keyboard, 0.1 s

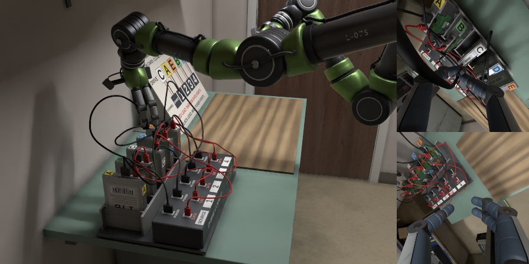R 164 381 1173, -33 92 -19, 70 38 61, 32, tips 0 -25 145, 12 24 147, -12 24 147. L -145 449 1034, 19 96 -19, -40 25 88, 11, tips 0 1 142, 12 -13 144, -12 -42 147. Base. Camera 690, -1 43 90, 100 2 0

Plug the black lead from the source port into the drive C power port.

L> f6 x11
